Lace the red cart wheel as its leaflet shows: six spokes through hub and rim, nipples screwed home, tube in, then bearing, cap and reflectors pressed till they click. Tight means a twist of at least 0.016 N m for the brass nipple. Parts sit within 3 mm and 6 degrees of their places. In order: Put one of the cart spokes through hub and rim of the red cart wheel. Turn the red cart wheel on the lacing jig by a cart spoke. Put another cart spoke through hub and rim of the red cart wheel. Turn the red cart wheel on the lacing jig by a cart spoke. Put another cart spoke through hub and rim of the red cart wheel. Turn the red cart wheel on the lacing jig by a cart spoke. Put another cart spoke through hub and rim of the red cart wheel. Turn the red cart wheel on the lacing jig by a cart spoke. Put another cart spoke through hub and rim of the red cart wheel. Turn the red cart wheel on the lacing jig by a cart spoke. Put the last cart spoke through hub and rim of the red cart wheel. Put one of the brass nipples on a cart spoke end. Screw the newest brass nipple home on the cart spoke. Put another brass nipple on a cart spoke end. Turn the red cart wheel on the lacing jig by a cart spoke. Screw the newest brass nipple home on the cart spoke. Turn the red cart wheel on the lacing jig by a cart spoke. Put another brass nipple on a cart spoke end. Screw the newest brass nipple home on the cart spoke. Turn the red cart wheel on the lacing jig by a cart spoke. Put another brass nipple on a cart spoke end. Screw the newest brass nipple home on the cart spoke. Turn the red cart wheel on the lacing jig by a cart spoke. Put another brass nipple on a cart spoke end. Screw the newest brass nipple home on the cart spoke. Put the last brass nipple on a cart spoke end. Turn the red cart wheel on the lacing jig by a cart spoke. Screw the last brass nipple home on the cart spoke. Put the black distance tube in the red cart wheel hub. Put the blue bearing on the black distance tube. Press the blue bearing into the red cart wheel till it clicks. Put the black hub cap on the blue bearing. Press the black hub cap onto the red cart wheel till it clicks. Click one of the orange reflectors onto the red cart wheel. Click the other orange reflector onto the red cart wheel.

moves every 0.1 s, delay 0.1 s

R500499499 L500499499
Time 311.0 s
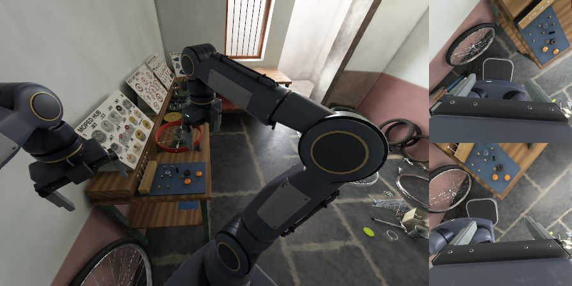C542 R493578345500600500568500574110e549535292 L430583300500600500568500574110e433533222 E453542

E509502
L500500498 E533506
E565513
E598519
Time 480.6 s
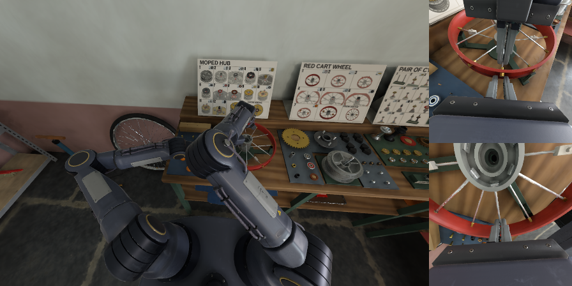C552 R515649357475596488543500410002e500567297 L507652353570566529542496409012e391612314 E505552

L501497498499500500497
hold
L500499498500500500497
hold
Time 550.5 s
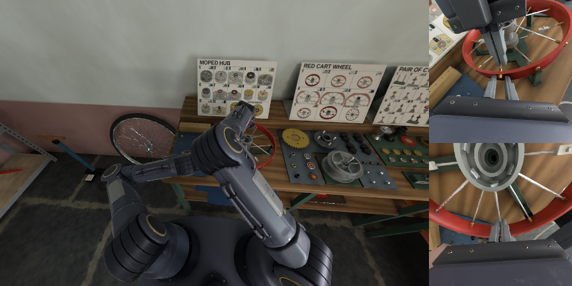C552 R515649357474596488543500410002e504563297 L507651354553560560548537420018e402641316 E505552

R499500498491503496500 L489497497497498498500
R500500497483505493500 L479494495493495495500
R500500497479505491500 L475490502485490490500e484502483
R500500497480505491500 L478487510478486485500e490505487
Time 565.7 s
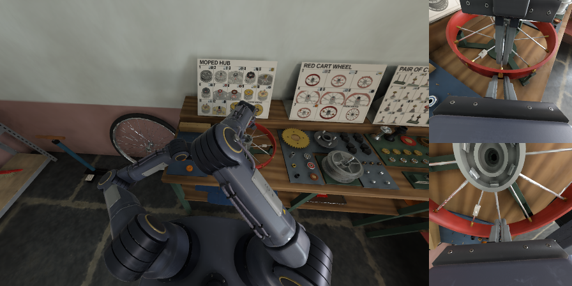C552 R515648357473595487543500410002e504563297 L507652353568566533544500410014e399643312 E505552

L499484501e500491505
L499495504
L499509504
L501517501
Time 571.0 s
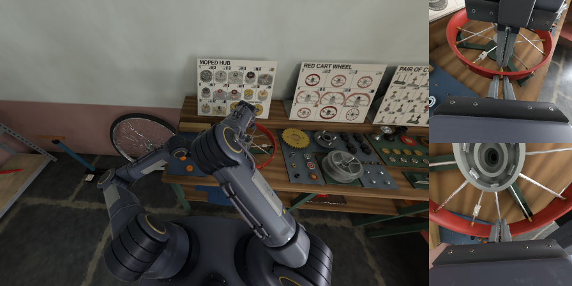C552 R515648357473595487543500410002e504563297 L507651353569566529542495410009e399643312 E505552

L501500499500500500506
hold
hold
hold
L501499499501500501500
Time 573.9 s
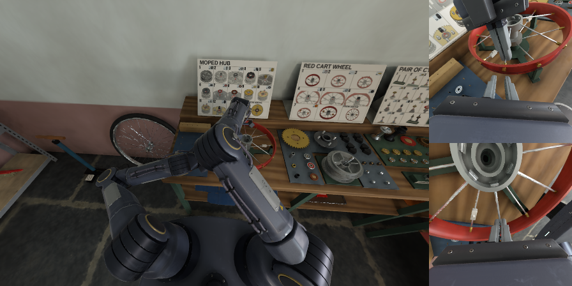C552 R516648357484591463534470411002e505571305 L500648352554562557564515424018e398644311 E505552

L491488505479481481500
R499500498498500499514 L492488504479481480500
R500500498500500500500 L492488504479481480500
L491488505479482481500e497499498
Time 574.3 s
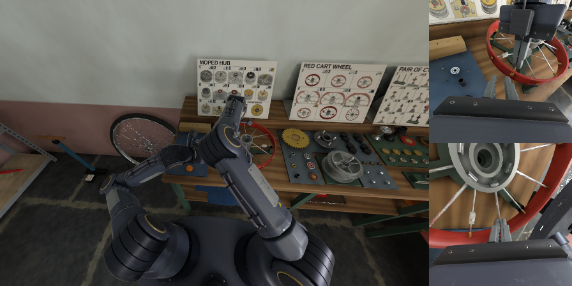C552 R515649357486590459533465412010e506574308 L496643355557563553581471448018e400650309 E505552

L491487505479482481500e495496498
R504489503500499501500 L491487505479481481500
R510470510501498501500 L492488505479480481500
R519461509503494503500e523478503 L493489505479481482500e495496498
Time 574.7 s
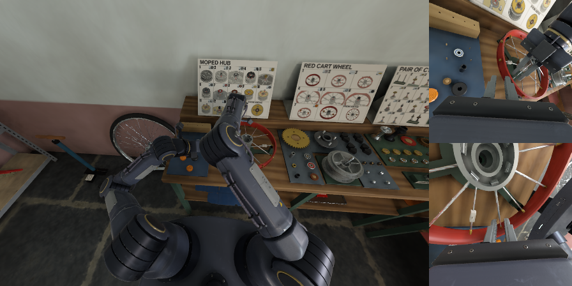C552 R517643359485590459534466412016e509572308 L492638357560563550578441481018e399650308 E505552

R530463501506487506500 L493490506479480482500e494494498
R538468493508481509500 L493491506478479483509
R541470490508479510500 L493493506477479484500
R542472489508479509500 L494495507478480486500
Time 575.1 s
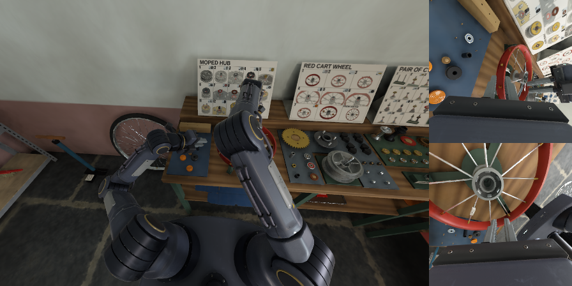C552 R534627357483592466562483423016e519558305 L488635361561564547556423532023e398648308 E505552

R542473489509479508500 L494497508477479487500e507501507
R542476487509479508540 L495497507477478487500e508501508
R545479485508478507540 L495498507476478488500e507499508
R547485483507478504540 L495500508476479489500e507497508
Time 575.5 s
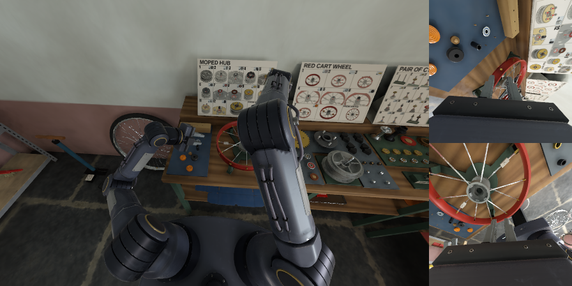C552 R550618353482594472582498442018e530547299 L486634364559568544529432567027e401648312 E505552

R548491482508478502540 L495500508476478489500e506497508
R548495480508477500540 L495500508476478489500e506498507
R548497479508478499540 L494499508476478488500e506498506
R547498480507479499540 L494500508476478488500e504497505
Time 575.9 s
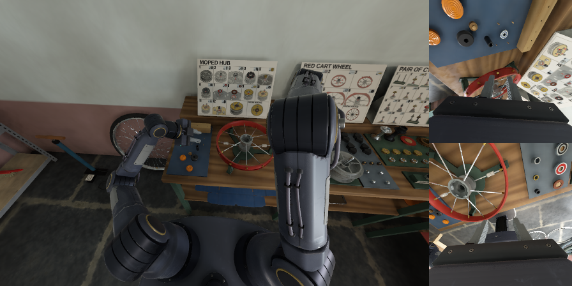C552 R571616345489597478596504473068e540539292 L483634368558572537492459591027e404647314 E505552

R547499480507479499540 L495502508476479489500e495490502
R547499480508478499527 L495507507478480490500e494493499
R548498479508478499500 L495518506481482491500
R548498479507479499500 L497526504487488494500
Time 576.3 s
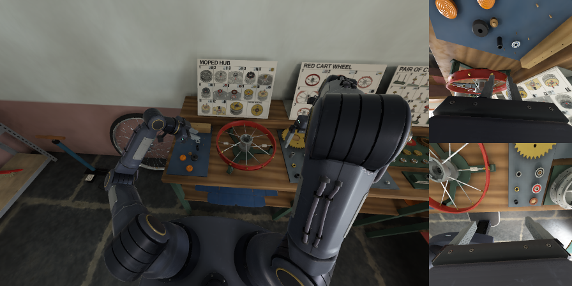C552 R594615335496599488599505510110e552533283 L481640372560574530459497591027e402646314 E505552

R547498480507479499500e528492480 L499530501494495497500e503521488
R546499480508479499500e527494480 L500525499e503519489
R547499480508479499500 L500512499
R536498485506484499500 L500502499
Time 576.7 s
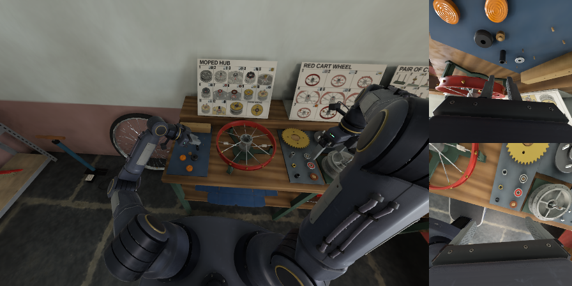C552 R612615328499600498593502537110e565530273 L480648372561574529457501590027e403653310 E505552

R517498492503492499500
R503499498
hold
hold
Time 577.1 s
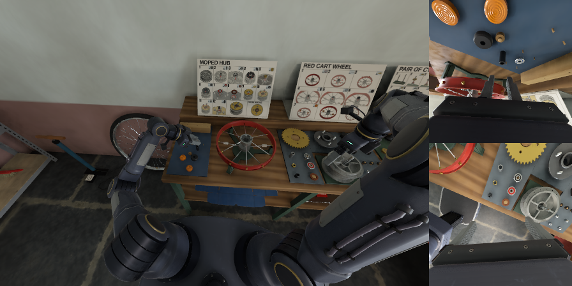C552 R617615327500600500590500543110e568530271 L480648372561574529457500590027e403653310 E505552

hold
hold
R498500499
hold
hold
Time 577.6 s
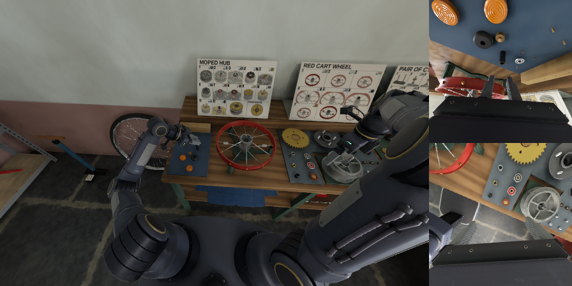C552 R616615327500600500590500543110e568530271 L480648372561574529457500590027e403653310 E505552

hold
L499506499e495498496
L499513500e490497492
L499515500e493501492
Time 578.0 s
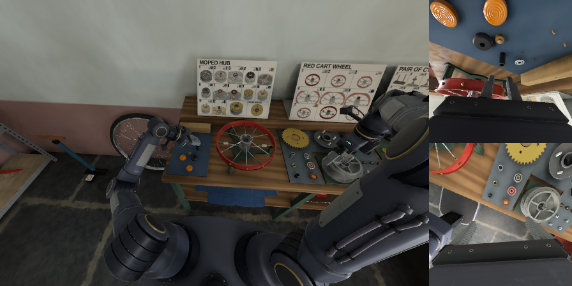C552 R616615327500600500590500543110e568530271 L480652372560574529457500590027e401652308 E505552

L499515499
L500513499
L500509499e496500496
L500505499e495497498
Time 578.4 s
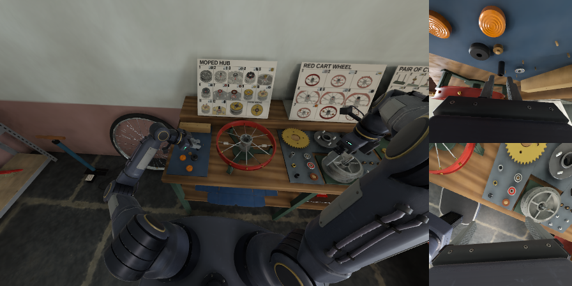C552 R616615327500600500590500543110e567530271 L480657372560574529457500590027e400654305 E505552

hold
hold
L500499499500500500473
hold
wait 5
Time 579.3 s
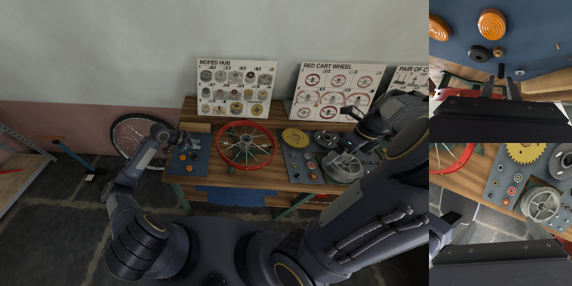C552 R616615327500600500590500543110e568530271 L480657372561574529457500590027e399653305 E505552

hold
hold
hold
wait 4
Le494491500
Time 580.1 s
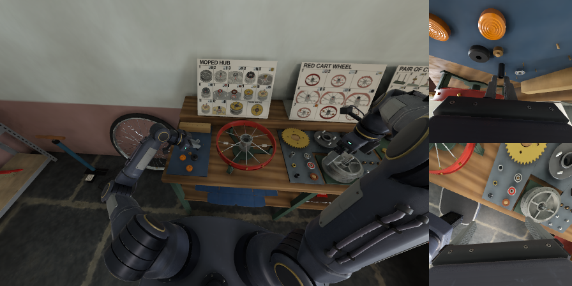C552 R616615327500600500590500543110e568530271 L480657372561574529457500590015e399653305 E505552

Le482474499
Le475461499
Le475455499
Le480454500
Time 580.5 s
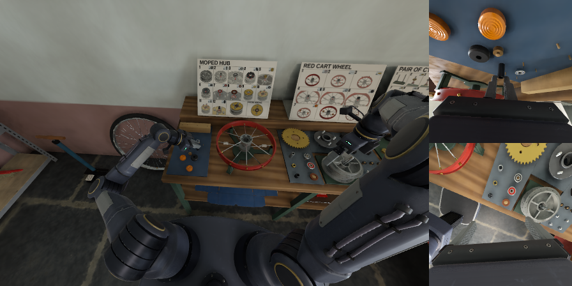C552 R616615327500600500590500543110e568530271 L480657372561574529457500590015e390639305 E505552

Le485453501
Le488451501
Le493451502
Le496450502
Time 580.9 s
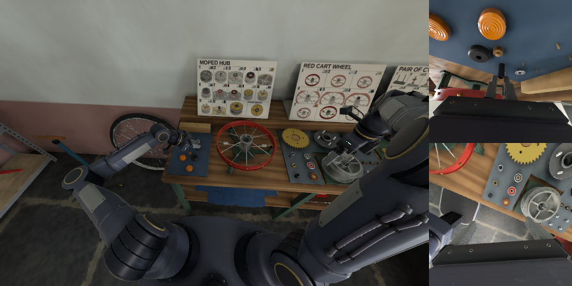C552 R616615327500600500590500543110e568530271 L480658372561574529456501590015e384618305 E505552

Le500453502
Le505453503
Le508454503
Le510460503
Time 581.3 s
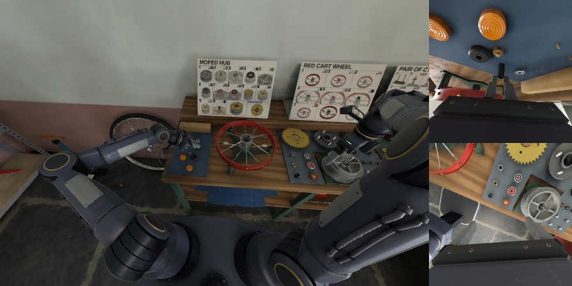C552 R616614327500600500590500543110e568530271 L480657372561574529456501590015e386598306 E505552

Le511463503
Le513467503
Le514469503
Le514473503
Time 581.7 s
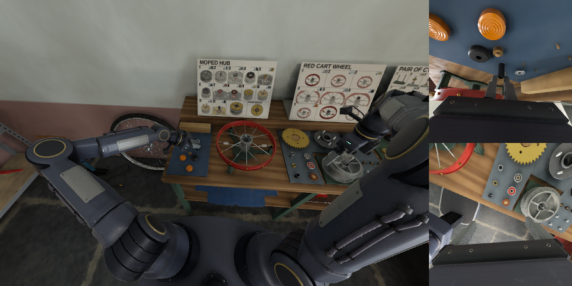C552 R616615327500600500590500543110e568530271 L480657372561574529456501590015e391583307 E505552

Le514476503
Le514479503
Le514481502
Le514483502
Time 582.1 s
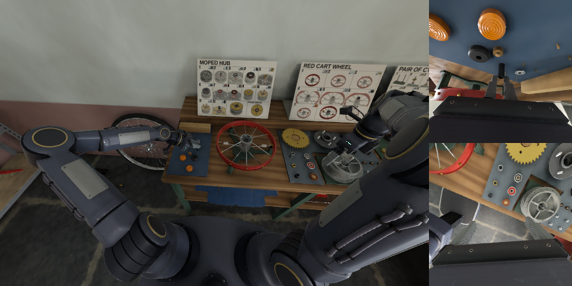C552 R616615327500600500590500543110e568530271 L480657372561574529456501590015e397573308 E505552

Le513484502
Le513485503
Le513486503
Le513488502
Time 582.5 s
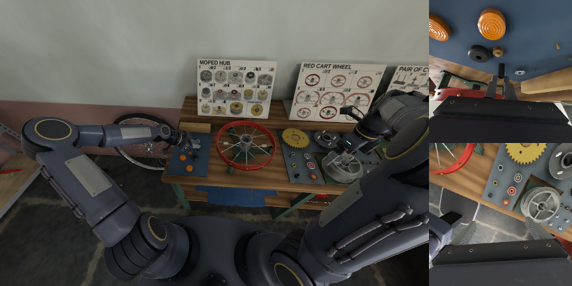C552 R616615327500600500590500543110e567530271 L480658372561574529457500590015e402567308 E505552

L500498499e513488501
L500488499
L502475499
L509464498
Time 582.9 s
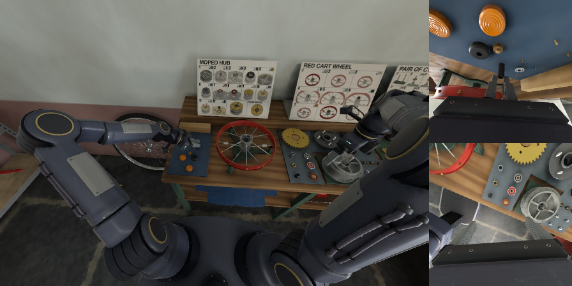C552 R616615327500600500590500543110e568530271 L480652372561574529456500590015e406560306 E505552

L518457498
L523454499
L527454499
L534462498
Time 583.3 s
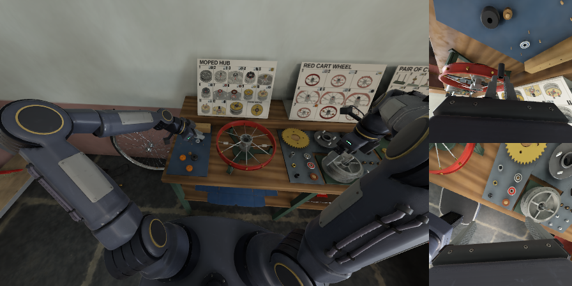C552 R616615327500600500590500543110e567530271 L491631372560574529456500590015e415549300 E505552

L541471498
L547483498e526493510
L551491498e529497515
L551498498e533499517
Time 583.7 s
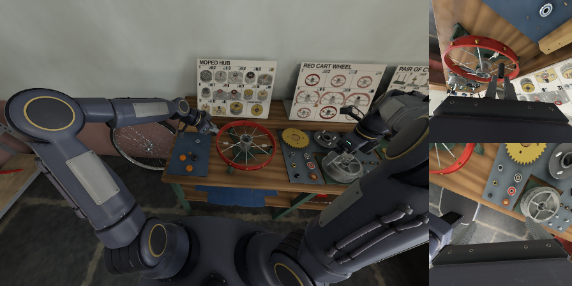C552 R616615327500600500590500543110e567530271 L512625371561574529457501590015e427545303 E505552

L552500497e537499516
L553500497e542499513
L551501497e543500511
L547504497e540503510
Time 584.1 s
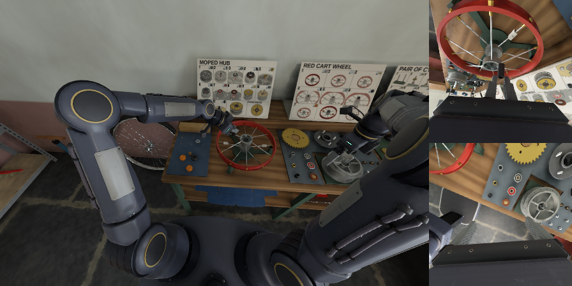C552 R616615327500600500590500543110e567530271 L535626371560574529457501590015e444544309 E505552

L538509498501500500500e534505510
L524515498
L507518499
L500513499
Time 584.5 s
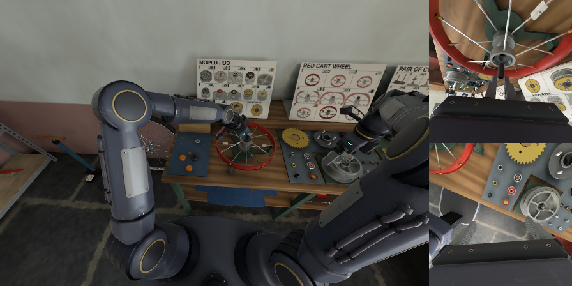C552 R616615327500600500590500543110e567530271 L544632370560574529457500590015e454547313 E505552

L498504500
hold
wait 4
L498499499
hold
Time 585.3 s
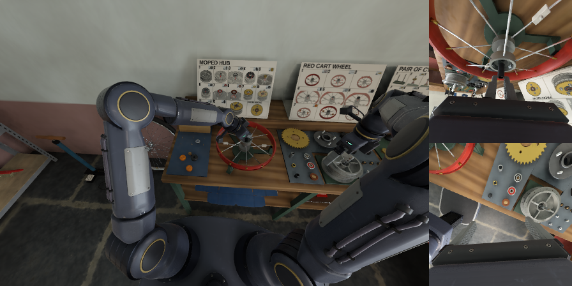C552 R616615327500600500590500543110e567530271 L543633371560574529457500590015e454548314 E505552

hold
hold
L499502500
L498505500
L498506500
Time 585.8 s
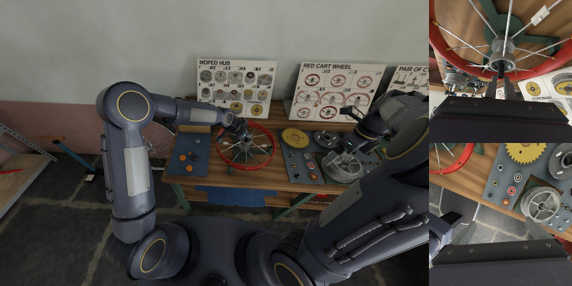C552 R616615327500600500590500543110e567530271 L543634371560574529457500590015e454548315 E505552

L499505499
L500504499
L499504499
L499503499
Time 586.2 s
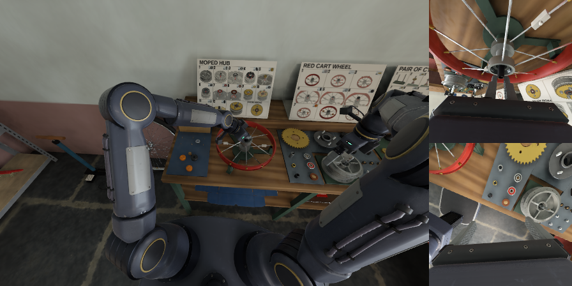C552 R616615327500600500590500543110e567530271 L543636371560574529457500590015e455549315 E505552

L499502499
L499502499
L499502499
hold
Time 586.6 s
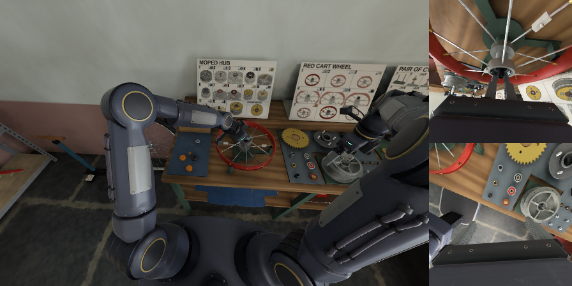C552 R616615327500600500590500543110e567530271 L543638371560574529457500590015e455550316 E505552

L499500499
hold
hold
L499502499
L499504499
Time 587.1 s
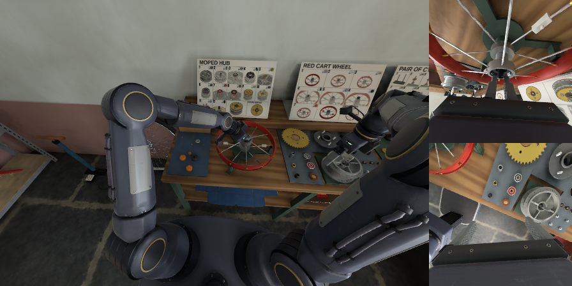C552 R616615327500600500590500543110e567530271 L543639371560574529457500590015e455550316 E505552

L499506500
L499506500500500500514
L500503499500500500505
hold
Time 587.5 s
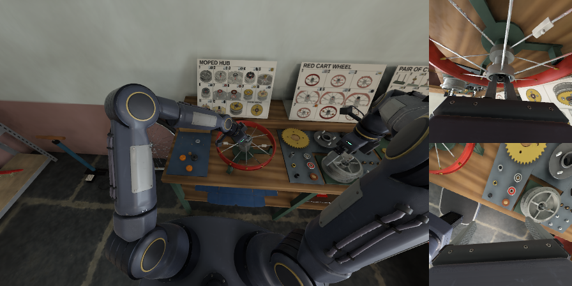C552 R616615327500600500590500543110e567530271 L543641371560574529457500590018e456551317 E505552

L499499499
hold
hold
L499497499
